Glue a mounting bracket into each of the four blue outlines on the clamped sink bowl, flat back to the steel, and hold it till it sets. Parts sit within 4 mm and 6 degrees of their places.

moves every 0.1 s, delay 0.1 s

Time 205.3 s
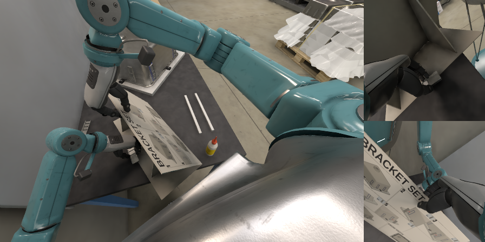C554 R462569309515596523426526438000t516540624i522552625m504553625e530545339 L453624299500600499415500447021t515472625i521437626m504436625e420600224 E465555

L498485497
R503497502 L495474496
R508495505 L493466495
R513491510 L492461495
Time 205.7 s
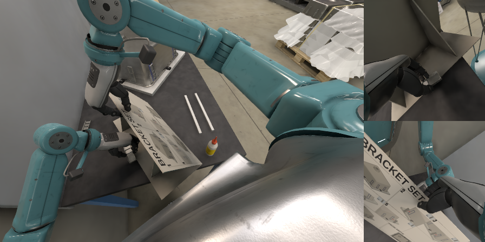C554 R463568310515596523426526438000t516540624i522552625m504553625e532545339 L451614298500600500415500447021t515472625i521437626m504436625e417597226 E465555

R517487513500501500500 L493463495
R519484515500502500500 L494471496e488487508
R521482517500504500500 L496481497e486487505
R521481517500507500500 L498490499e490492502
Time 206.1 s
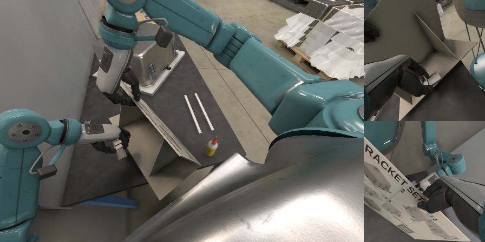C554 R471562316515596522424526440000t516540624i522551625m504552625e540543341 L449601296501600499415500447021t515472625i521437626m504436625e412592229 E465555

R499500500500500500500 L500500500500500500500e500500500
hold
L499502499500500499500
hold
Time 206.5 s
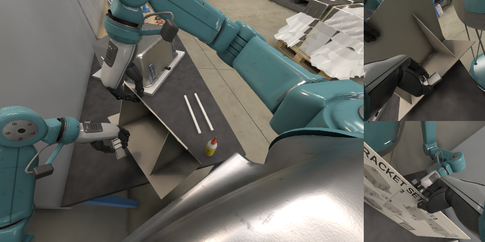C554 R471562316515596522424526440000t516539624i522551625m504552625e539543341 L448601296500600499415500447021t515472625i521437626m504436625e411592229 E465555

hold
L498500499
Le504502501
L498500500e508504502
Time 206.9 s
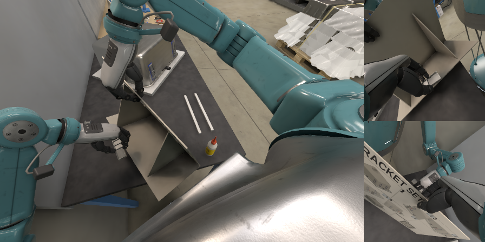C554 R471562316515596522424526440000t516539624i522551625m504552625e540543341 L449601296501600499415500447021t515472625i521437626m504436625e412592229 E465555

Lt502485496m500504499e509505502
L502500500
hold
hold
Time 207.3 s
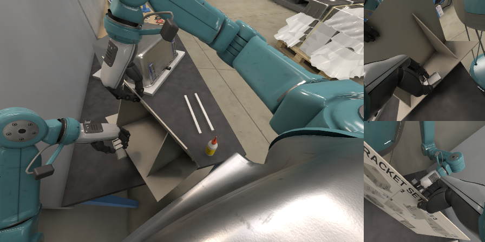C554 R471562316515596522424526440000t516539624i522551625m504552625e540543341 L449601296501600499415500447021t515472625i521437626m504435625e414594230 E465555

hold
R501499500
R502497501500502500500t503525489i497482491 L503501501
R505495502500504500500 L505501501e497498500
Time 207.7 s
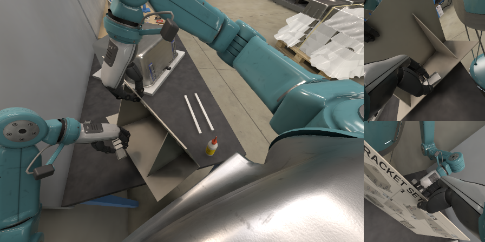C554 R472562316516596522423526441000t516539624i522551625m504552625e540543341 L449601296501600499415500447021t515472625i521437626m504435625e415594230 E465555

R508493504500507500500 L507501502e494496500
R511491507500510500500 L506501502e495496500
R514488511500513500500 L504501501e498498500
R517486514500515499500
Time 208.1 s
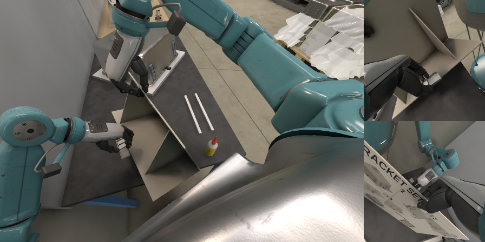C554 R476558319518596519416526453000t516539624i522551625m504552625e545541342 L452602297501600499415500447021t515472625i521437626m504435625e413592230 E465555

R519486516500516499500 L501500501
R519486518500516500500 L501499502
R519487521500516500500 L502499502
R520488522500516499500 L502499502
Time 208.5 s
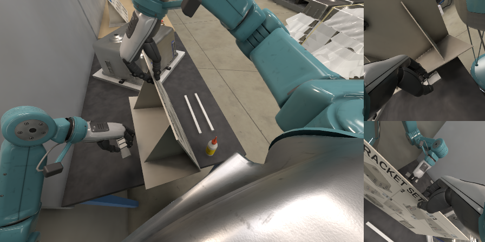C554 R485553327523596514407526474000t516539624i522551625m504552625e554537342 L452602297501600499415500447021t515472625i521437626m504435625e413592231 E465555

R520489523500515499500 L502500502
R520491523501513500500 L502500502
R520493524501512500500 L503499503
R519494526500512499500
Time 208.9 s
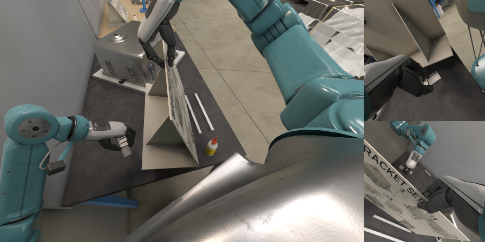C554 R494549337525596509404526494000t516539624i522551625m504552625e563536341 L453602298501600499415500447021t515472625i521437626m504435625e414592232 E465555

R517496531500512499500 L502499502
R515497536500512500500
R513498541500512500500 L501500501
R511498545501512500500 L502500501
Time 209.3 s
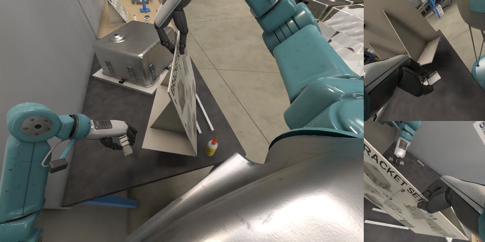C554 R500548352527596504404526511000t516539624i522551625m504552625e568535340 L454601299501600499415500447021t515472625i521437626m504435625e414592232 E465555

R511498546501511500500 L504501501500499500500
R513498545501509500500 L508503502e498499501
R517498541501507499500 L515506502500498500500e497498501
R521497535501505499500 L521508503500496500500e502500502
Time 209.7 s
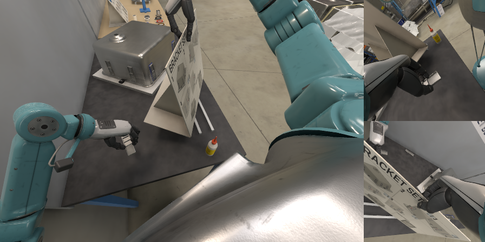C554 R507547371527596500407527525000t516539624i522551625m504552625e568534340 L458603300501600499416500445021t515472625i521437626m504435625e414591233 E465555

R527495527 L528511504500495500500e504500504
R533492521 L534514505500494500500e509502506
R536489519501497500500 L536516506500493501500
R535486518500495500500 L538517506500493500500
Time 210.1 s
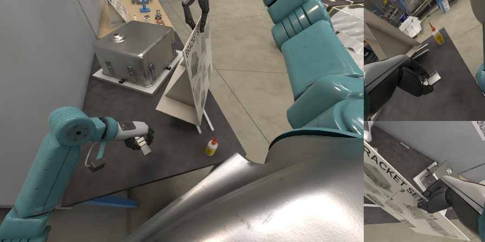C554 R520544381528596500407527525000t516539624i522551625m504552625e573532339 L471608302500600499421499438021t515472625i521437626m504435625e418593235 E465555

R531486515500495500500 L539519506500493500500
R526488512501496500500 L538519506500493500500
R519491509501496500500 L536519506500493501500
R512493505500497499500 L534519506501494501500
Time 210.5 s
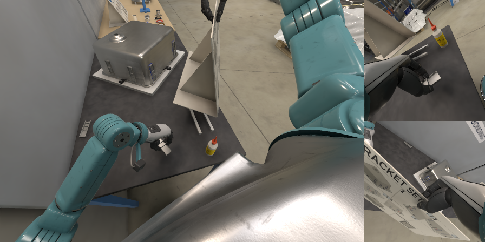C554 R532540387527596502405526519000t516539624i522551625m504552625e574529338 L488617305499600498428498430021t515472625i521437626m504435625e430597238 E465555

R505496502 L529516505501495500500e517503505
L523513503500496500500e507498506
R500499500500500500500 L516510502500497500500e502496506
L511506502e501497504
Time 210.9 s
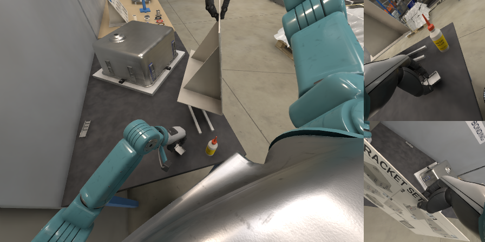C554 R533539388527596503405526518000t516539624i522551625m504552625e574528338 L498623306499600498433498426021t515472625i521437626m504435625e435597241 E465555

Rt504525488 L504503501e500499502
Le499500500
Lt503485496
hold
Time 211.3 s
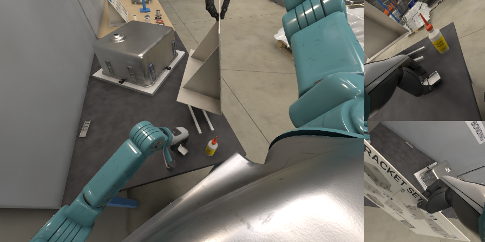C554 R533539388527596503405526518000t516539624i522551625m504552625e574528338 L499624307499600498433498426021t516472625i521437626m504436625e435596241 E465555

L500500500500499500500
L500502499e498499500
L501504498501499500500e495498501
L500505499e494497502
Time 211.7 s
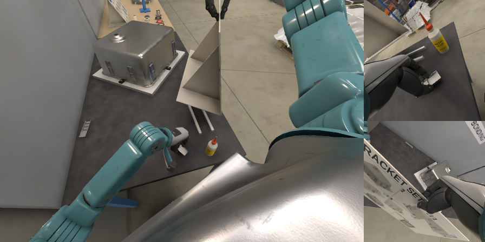C554 R533539388527596503405526518000t516539624i522551625m504552625e574528338 L499624306499600498434498425021t516472625i521437626m504436625e434596241 E465555

L500505500e495497502
L500504500e497498501
L500504500
L499503500
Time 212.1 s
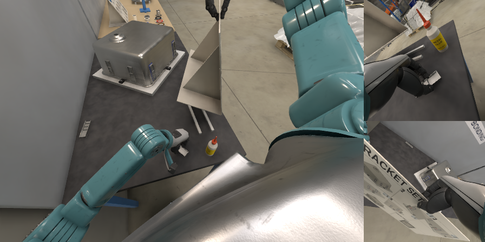C554 R533539388527596503405526518000t516539624i522551625m504552625e574528338 L499626306499600499434499425021t516472625i521437626m504436625e432595241 E465555

L499503500
L500503499
L500500500
hold
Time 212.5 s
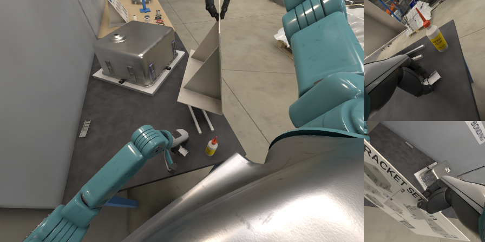C554 R533539388527596503405526518000t516539624i522551625m504552625e574528338 L499627306499600499434499425021t516472625i521437626m504436625e432595241 E465555

Lt501485496
hold
hold
hold
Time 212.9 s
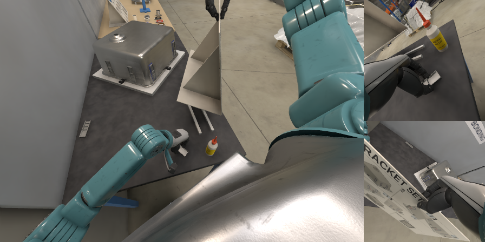C554 R533539388527596503405526518000t516539624i522551625m504552625e574528338 L499627306499600499434499425021t516472625i521437626m504436625e432595241 E465555

L499500499t500488497i499508498m500503500
Lt500495499i500503499m500501500
Lt500501500i500499500m500500499
Lm500499499
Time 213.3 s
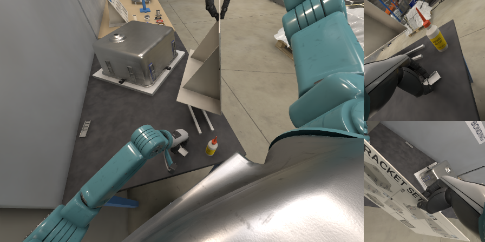C554 R533539388527596503405526518000t516539624i522551625m504552625e574528338 L499627306499600499434499425023t516473625i521436626m504435626e432595241 E465555

Lt500502500i500498500m500498500
Lt500502500i500498500m500497500
Lt500505500i500494500m500495500
Lt500507500i500489499m500493500
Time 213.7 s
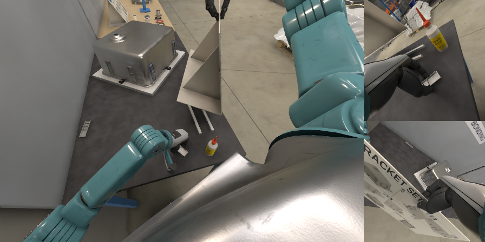C554 R533539388527596503405526518000t516539624i522551625m504552625e574528338 L499627306499600499434499425029t516476625i521433626m504432625e432595241 E465555

Lt500505500i500489499m500494500
Li500494500
Li499500500
Lt499500500i500502500
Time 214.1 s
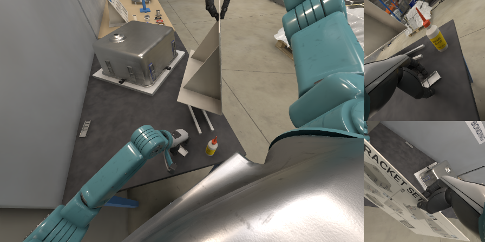C554 R533539388527596503405526518000t516539624i522551625m504552625e574528338 L499627306499600499434499425042t516481625i521423625m504426625e432595241 E465555

Li500502500
hold
Li500501500
hold
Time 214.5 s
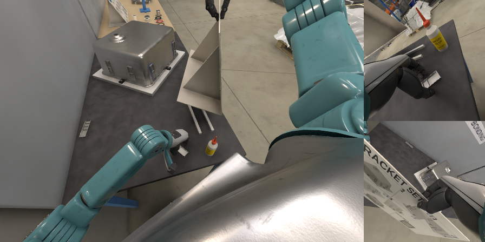C554 R533539388527596503405526518000t516539624i522551625m504552625e574528338 L499627306499600499434499425041t515481625i521425625m504426625e432595241 E465555

hold
L501494500t500505500i500495500m500495500
L501488501t500510500i500490500m500490500
L501483501t500515500i500485500m500485500
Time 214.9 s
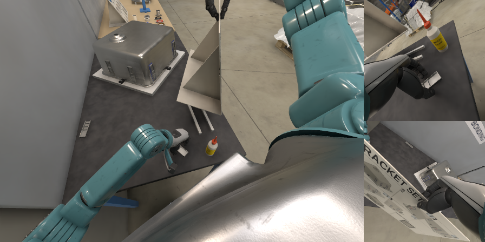C554 R533539388527596503405526518000t516539624i522551625m504552625e574528338 L499624306499600499434499425050t515485625i521421625m504421625e432595242 E465555

L499480501499498500500t500517500i500483500m500483500e495488512
L492477504493490498500t500518500i500483500m500483500e486478519
L483476508488481496500t501514499i500487500m500486500e485476519
L475477511486476496500t501508498
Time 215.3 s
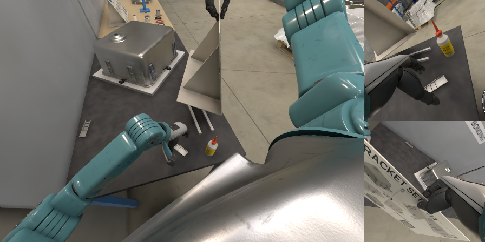C554 R533539388527596503405526518000t516539624i522551625m504552625e574528338 L496615308503599490446493416094t515507625i521398625m504399626e428587249 E465555

L469481512487475497500t500503499i500498499
L465486512488474499500
L461489513489473501500
L458493515491473502500
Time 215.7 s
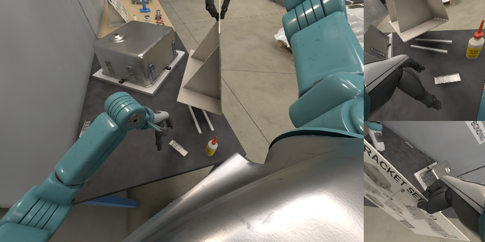C554 R533539388527596503405526518000t516539624i522551625m504552625e574528338 L481608313512596475481477404096t515510623i521400626m504396626e425583251 E465555

L456496515492473503500e483482505
L454499514493473505500e477476506
L453501514494473506500e480477505
L453503514496473506500e486483503
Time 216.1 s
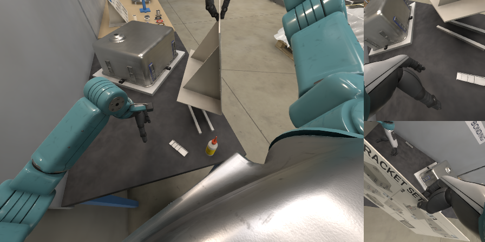C554 R533539388527596503405526518000t516539624i522551625m504552625e574528338 L462607319518594471522467408096t515510623i521400626m504396626e418575253 E465555

L453504513497473507500e488482503
L453506512497472508500e491485503
L453507511498472508500e495490503
L452508510500473508500
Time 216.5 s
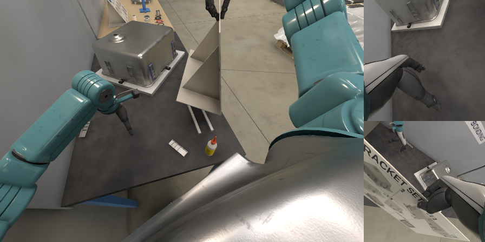C554 R533539388527596503405526518000t516539624i522551625m504552625e573528338 L442610325520595474560467427096t515510623i521400626m504396626e414569255 E465555

L451508508501473509500
L453509506501472509500
L456510504502471509500
L461510503503472509500
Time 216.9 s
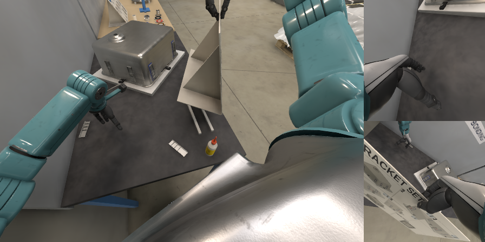C554 R533539388527596503405526518000t516539624i522551625m504552625e574528338 L424614328517597483588477458096t515510624i521400626m504396626e415568256 E465555

L466510502504473509500
L471510500505473508500
L474509498506474508500
L480507497505478507500
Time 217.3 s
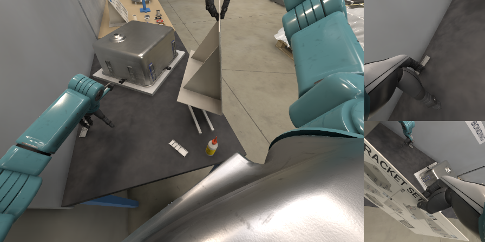C554 R533539388527596503405526518000t516539624i522551625m504552625e574528338 L410618329510599495599490495096t515510624i521400626m504396626e418568258 E465555

L487505497504484505500
L493503498503491503500
hold
hold
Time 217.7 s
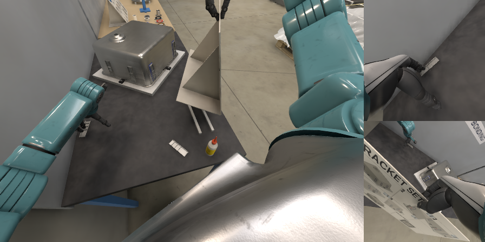C554 R533539388527596503405526518000t516539624i522551625m504552625e574528338 L407619328506600501599494511096t515510624i521400626m504396626e419569258 E465555

hold
hold
hold
Le507506500
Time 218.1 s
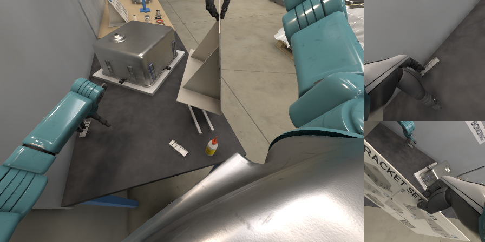C554 R533539388527596503405526518000t516539624i522551625m504552625e574528338 L407619328506600501599494511096t515510624i521400626m504396626e419569258 E465555

Le512511500
L501500500e512512500
Le510510500
hold
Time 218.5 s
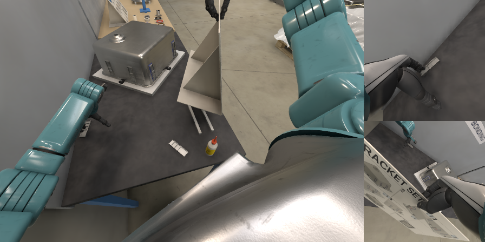C554 R533539388527596502405526518000t516539624i522551625m504552625e574528338 L407619328506600500599494511096t515510624i521400626m504396626e424573258 E465555

L500500500
hold
hold
hold
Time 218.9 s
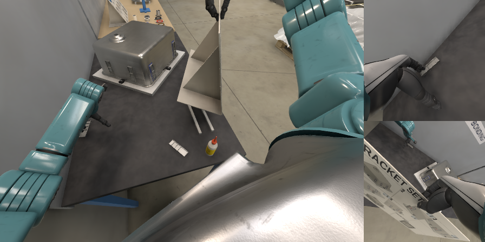C554 R533539388527596503405526518000t516539624i522551625m504552625e574528338 L407620329506600501599494511096t515510624i521400626m504396626e424574258 E465555

L499501500
L497503499
L496504499
L496504498
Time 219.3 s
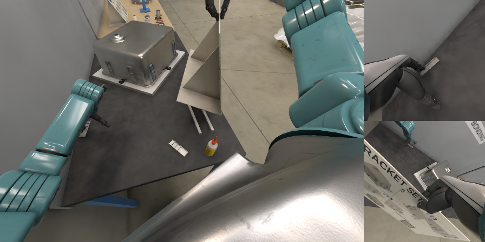C554 R533539388527596503405526518000t516539624i522551625m504552625e574528338 L406621328506600501599494511096t515510624i521400626m504396626e424574257 E465555

L496503498500499500500e496498499
L496504499e495496500
L498504500e496497500
L499505499e498499500
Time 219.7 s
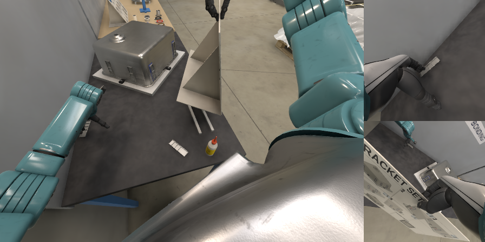C554 R533539388527596503405526518000t516539624i522551625m504552625e574528338 L404623328506600501599494511096t515510624i521400626m504396626e422573257 E465555

L500505500e499499500
L500505500e499498501
L500504500e498498501
L500503500e498498500
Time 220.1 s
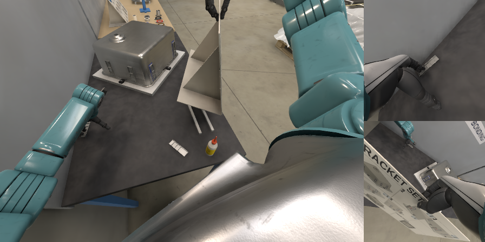C554 R533539388527596503405526518000t516539624i522551625m504552625e574528338 L404624328505600501599495512096t515510624i521400626m504396626e422573257 E465555

L500503500e498498500
L500503500e498498500
hold
L500502500
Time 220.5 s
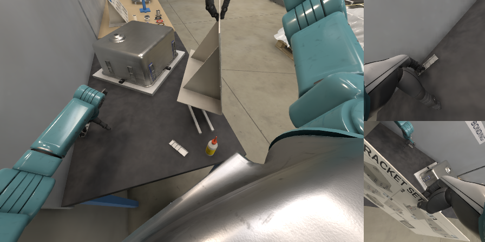C554 R533539388527596503405526518000t516539624i522551625m504552625e574528338 L404626328505600501599495511096t515510624i521400626m504396626e421572257 E465555

L500502500
L500500500
Lm500499500
hold
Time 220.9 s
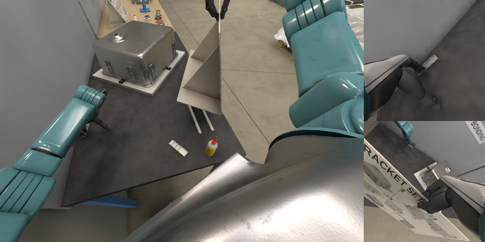C554 R533539388527596503405526518000t516539624i522551625m504552625e574528338 L404626328505600501599495512096t515510623i521400626m504396625e421572257 E465555

hold
hold
hold
hold
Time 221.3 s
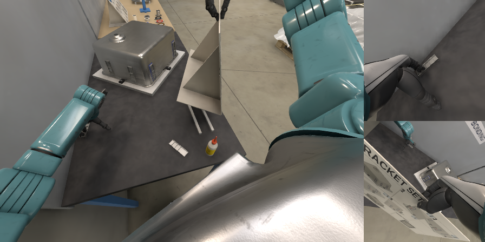C554 R533539388527596503405526518000t516539624i522551625m504552625e574528338 L404626328505600501599494511096t515510623i521400626m504396625e421572257 E465555

L503500500
L507500500
L513500501
L518500501e502496503
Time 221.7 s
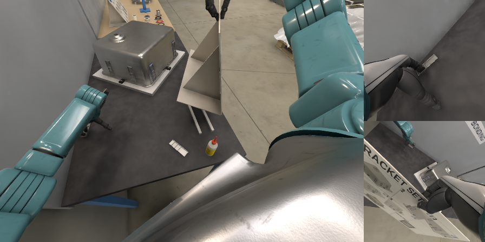C554 R533539388527596503405526518000t516539624i522551625m504552625e574528338 L407626328506600501599494511096t515510623i521400626m504395625e422572258 E465555

L524499501500502499500e500494504
L527499500500504498500e499494503
L531499498500508497500e496497500
L533498496500512496500i500495499
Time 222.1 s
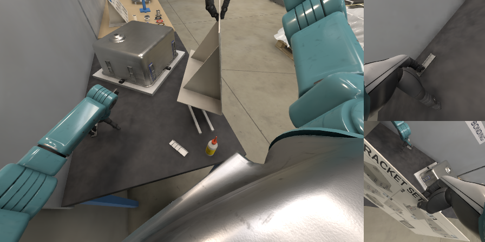C554 R533539388527596503405526518000t516539624i522551625m504552625e574528338 L419625328508600500600492505096t515510623i521400626m504395625e422570258 E465555

L534498496500514496500
L534498496499515496500i500497499
L533498496499515495500
L532498496499514495500
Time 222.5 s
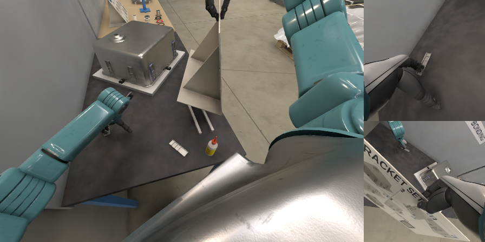C554 R533539388527596503405526518000t516539624i522551625m504552625e574528338 L434624326513599498598486483096t515510623i521395625m504395625e421573256 E465555

L532498497499514496500
L533498497499515497500
L533499497500515498500e503498503
L533500497500514499500e501491506
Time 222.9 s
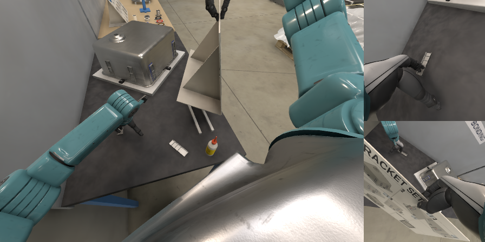C554 R533539388527596503405526518000t516539624i522551625m504552625e574528338 L448624324516598493591482463096t515510624i521395625m504395625e423574257 E465555

L532499497500514499500e501486509
L532499497500514500500e503485509
L531499497500515500500e506490508
Rt503526488i498483491 L531500497500515499500e509496506
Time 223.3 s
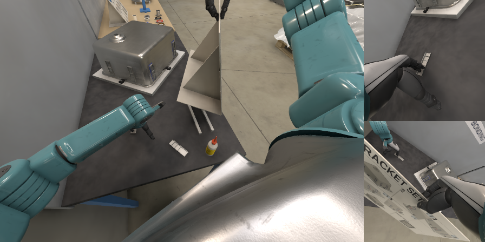C554 R533539388527596503405526518000t516539624i522551625m504552625e574528338 L462624323514598490581483444096t515510624i521395625m504395625e424568261 E465555

L531500497500514499500e511500505
L530500497500514500500e512500505
Ri500485493 L529500498500514500500e512500505
L527500498500513500500e511499505
